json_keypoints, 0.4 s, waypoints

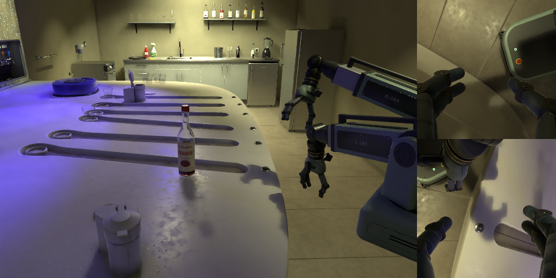R 527 -112 1124, 0 48 -87, 45 78 43, 98, tips 0 -57 146, 12 58 148, -12 58 148. L 410 -77 880, -1 -15 -99, -93 36 -5, 59, tips 0 39 146, 12 -38 147, -12 -38 147. Camera -15 989 1477, 64 -69 -34, -73 -68 0
{"right": {"points": [527.6, -170.6, 1229.1, 500.6, -158.4, 1098.6, 554.2, -66.4, 1149.6], "thumb": [0.0, -57.2, 146.3], "index": [11.5, 57.9, 147.7], "middle": [-11.5, 57.9, 147.7]}, "left": {"points": [410.7, -59.4, 999.0, 373.1, -62.5, 878.4, 446.8, -91.1, 882.1], "thumb": [0.0, 38.7, 145.7], "index": [11.5, -37.6, 146.6], "middle": [-11.5, -37.5, 146.5]}}

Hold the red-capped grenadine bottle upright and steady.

{"right": {"points": [577.6, -152.6, 1190.6, 549.6, -91.8, 1073.1, 639.9, -42.3, 1143.2], "thumb": [0.0, -61.4, 145.7], "index": [11.5, 60.4, 147.0], "middle": [-11.5, 60.4, 147.0]}, "left": {"points": [454.3, -9.8, 1078.8, 439.2, 6.0, 954.4, 473.4, -64.4, 966.5], "thumb": [0.0, 39.0, 145.8], "index": [11.5, -37.9, 146.6], "middle": [-11.5, -37.9, 146.6]}}
